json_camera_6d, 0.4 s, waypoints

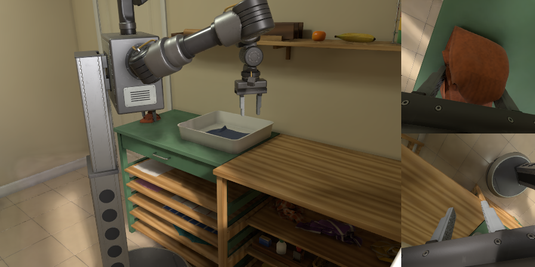R 186 -81 1309, 4 94 34, -99 8 -10, 48. L -342 -97 2351, 10 89 45, 87 14 -48, 77. Base. Camera 704, -4 -94 -34
{"right": {"position": [0.186, -0.081, 1.309], "rotation": [0.121, 0.331, -0.936, -0.992, 0.077, -0.102], "gripper": 0.048}, "left": {"position": [-0.342, -0.097, 2.351], "rotation": [0.490, -0.433, 0.756, 0.866, 0.143, -0.479], "gripper": 0.077}, "base": [0.000, 0.000, 0.000]}

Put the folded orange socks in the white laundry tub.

{"right": {"position": [0.186, -0.081, 1.309], "rotation": [0.121, 0.331, -0.936, -0.992, 0.077, -0.102], "gripper": 0.048}, "left": {"position": [-0.341, -0.097, 2.351], "rotation": [0.495, -0.429, 0.755, 0.863, 0.145, -0.483], "gripper": 0.072}, "base": [0.000, 0.000, 0.000]}
